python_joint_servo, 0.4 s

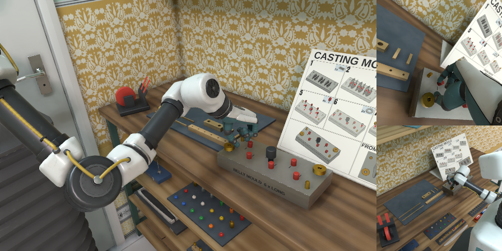R joints 10 40 102 21 -72 30, 497 -465 66, 4 -3 -100, 93 -37 4, 9, tips 12 34 121, 17 72 122, 6 44 74, -10 40 66, -21 39 59. Torso joints 332. Base. Camera -100 -854 522, 63 61 -48, 65 -75 -10
arm.servo_j([0.179, 0.696, 1.785, 0.374, -1.263, 0.519])
arm.gripper.move(0.009)
arm.move_thumb(0.012, 0.034, 0.121)
arm.move_index(0.017, 0.072, 0.122)
arm.move_middle(0.006, 0.044, 0.074)
arm.move_ring(-0.010, 0.040, 0.066)
arm.move_little(-0.021, 0.039, 0.059)
torso.move(0.332)
base.move(0.000, 0.000, 0.000)

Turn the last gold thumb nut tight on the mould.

arm.servo_j([0.168, 0.692, 1.796, 0.372, -1.275, 0.534])
arm.gripper.move(0.047)
arm.move_thumb(0.031, -0.003, 0.124)
arm.move_index(0.012, 0.075, 0.125)
arm.move_little(-0.022, 0.040, 0.059)
